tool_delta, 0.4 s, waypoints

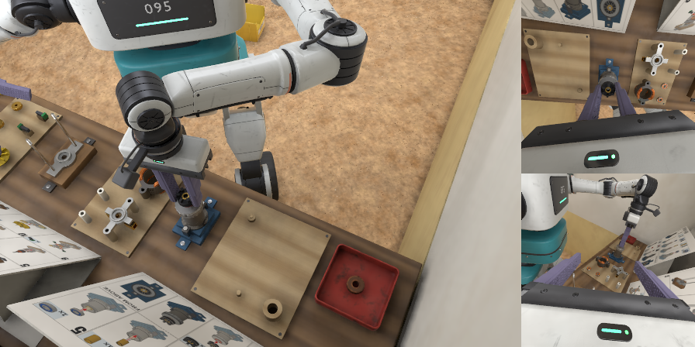R -476 564 475, 93 36 -7, -3 -11 -99, 128. L -173 669 371, 0 100 1, -97 0 26, 32. Camera 788, -5 85 53, 100 6 0

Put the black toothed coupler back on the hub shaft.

R500500500 L500500500500501602468
